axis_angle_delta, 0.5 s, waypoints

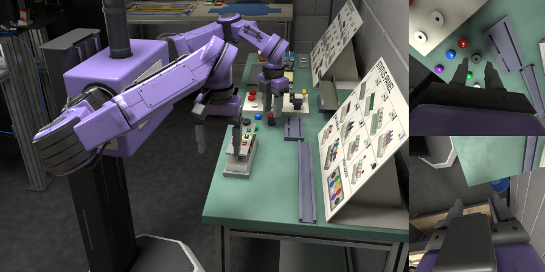R 420 -259 182, 0 0 -100, 100 6 0, 70. L 460 209 56, 1 0 -100, 80 -60 0, 39. Camera 662 -1039 672, -29 82 -49, 95 31 -4

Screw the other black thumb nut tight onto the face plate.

right position: 0.0 0.0 0.0
left position: -0.1 0.1 -4.1; rotation: -0.46 0.89 0.00 0.5; gripper: 4.0
